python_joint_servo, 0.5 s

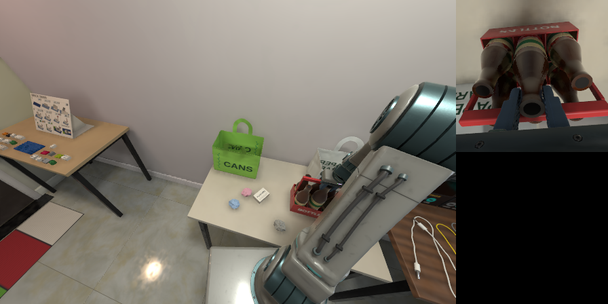R joints 43 19 0 125 14 25 -39, 399 -283 933, 22 -6 -97, 28 96 0, 27. Torso joints 512. Base. Head 1 44. Camera 6 151 1528, 72 1 -69, 2 -100 0
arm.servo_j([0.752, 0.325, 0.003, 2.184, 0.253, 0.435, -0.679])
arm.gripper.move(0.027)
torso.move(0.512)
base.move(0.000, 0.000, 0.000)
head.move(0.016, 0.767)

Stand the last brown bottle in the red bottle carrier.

arm.servo_j([0.749, 0.425, 0.013, 2.181, 0.257, 0.356, -0.682])
arm.gripper.move(0.013)
